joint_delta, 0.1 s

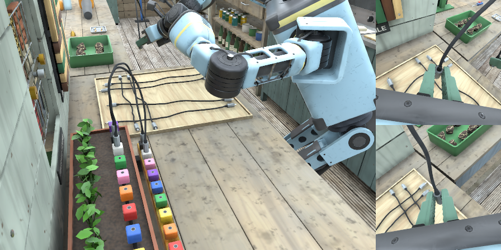R joints 147 9 -111 90 -116 72 94, 658 -24 180, 76 -9 -64, -11 -99 1, 13. L joints 119 50 -75 112 -125 58 46, 640 164 214, 79 -34 -52, -40 -92 0, 13. Torso joints 354. Base. Camera 255 1282 577, 16 -84 -52, -98 -19 0

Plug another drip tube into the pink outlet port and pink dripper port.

R501499501501501502501487 L500505501504501498499487 B489516534
